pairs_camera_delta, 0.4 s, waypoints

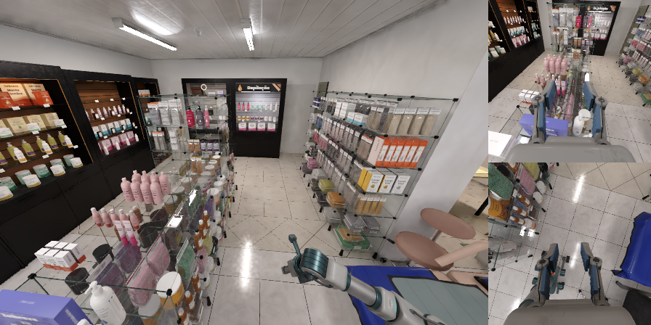R 189 436 667, -11 60 79, 97 -10 21, 40. L -626 177 299, -5 -26 97, 100 -1 4, 51. Base. Head 0 25. Camera 1893, 0 -91 -42

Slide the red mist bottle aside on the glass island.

R: position x=+0 y=+0 z=+1 rotation rx=-0.1 ry=+0.0 rz=+0.1 | L: position x=+0 y=+0 z=+1 rotation rx=-0.1 ry=+0.0 rz=+0.0 | base forward=+68 left=-6 turn_left=+0.1 | head pan=+0.0 tilt=+0.1
